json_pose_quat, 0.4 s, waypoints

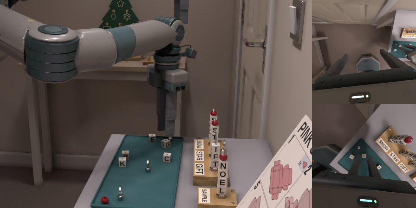R 610 -331 57, 0 0 -100, 44 -90 0, 28. L 691 -4 314, 0 0 -100, 0 -100 0, 128. Camera 485 -1440 468, 8 95 -29, 100 -9 0
{"right": {"position": [0.610, -0.331, 0.057], "rotation": [0.002, -0.975, -0.224, 0.001], "gripper": 0.028}, "left": {"position": [0.691, -0.004, 0.314], "rotation": [0.001, -1.000, -0.001, 0.001], "gripper": 0.128}}

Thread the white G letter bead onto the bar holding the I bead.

{"right": {"position": [0.611, -0.331, 0.020], "rotation": [0.002, -0.975, -0.223, 0.001]}, "left": {"rotation": [0.000, -1.000, -0.001, 0.001]}}
